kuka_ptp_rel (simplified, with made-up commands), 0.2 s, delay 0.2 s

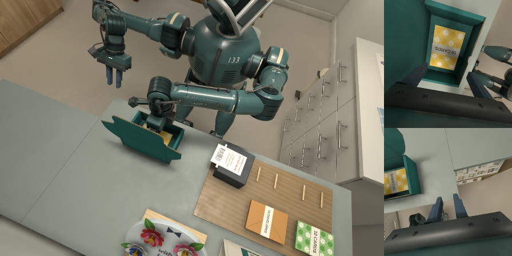R joints 117 87 -84 134 96 -96 46, 350 -336 124, 41 0 -91, 0 -100 0, 26. L joints 113 -3 -94 70 113 -92 -18, 445 -89 109, 1 -1 -100, -100 0 -1, 95. Torso joints 261. Base. Camera 741 75 741, -47 -9 -88, -37 93 10

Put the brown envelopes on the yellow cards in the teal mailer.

R: PTP_REL {A1 0.03, A2 -0.03, A3 0.03, A4 0.04, A5 0.03, A6 -0.04, A7 0.07}
L: PTP_REL {A1 0.60, A2 8.48, A3 0.01, A4 7.72, A5 0.00, A6 -0.42, A7 -0.65}
